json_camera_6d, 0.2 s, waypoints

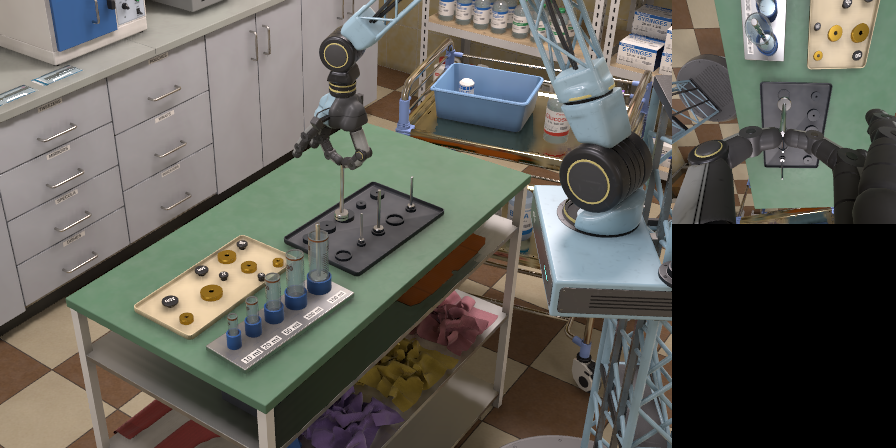R 14 -137 2158, 0 85 53, -76 -35 55, 1, tips 0 -15 159, 30 110 168, 0 10 161, -30 111 167. Camera 1300, 0 -85 -53
{"arm": {"position": [0.014, -0.137, 2.158], "rotation": [-0.655, 0.402, -0.639, -0.755, -0.352, 0.553], "gripper": 0.001, "thumb": [0.000, -0.015, 0.159], "index": [0.030, 0.110, 0.168], "middle": [0.000, 0.010, 0.161], "ring": [-0.030, 0.111, 0.167]}}

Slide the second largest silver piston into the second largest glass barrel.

{"arm": {"position": [0.002, -0.165, 2.114], "rotation": [-0.655, 0.403, -0.639, -0.755, -0.347, 0.556], "gripper": 0.000, "thumb": [0.000, -0.004, 0.151], "index": [0.030, 0.109, 0.168], "middle": [0.000, -0.008, 0.149], "ring": [-0.030, 0.109, 0.169]}}
